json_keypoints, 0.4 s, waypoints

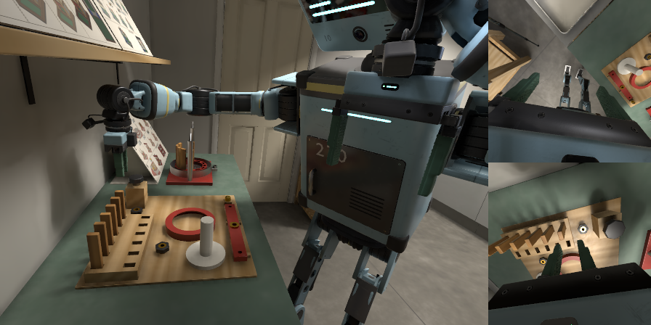R 514 -482 186, 0 1 -100, -56 -83 -1, 30. L 402 159 384, 0 0 -100, 0 -100 0, 110. Base. Camera 760 266 494, -67 -66 -34, -72 69 8
{"right": {"points": [514.6, -483.5, 306.2, 528.4, -461.7, 186.4, 500.4, -502.9, 186.0]}, "left": {"points": [402.6, 159.0, 503.5, 402.5, 94.3, 383.4, 402.5, 224.3, 383.7]}, "base": [0.0, 0.0, 0.000]}

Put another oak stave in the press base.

{"right": {"points": [530.7, -470.2, 280.2, 545.2, -448.6, 160.4, 517.0, -489.8, 159.9]}, "left": {"points": [402.0, 158.8, 503.8, 401.8, 94.0, 383.7, 401.9, 224.0, 383.9]}}
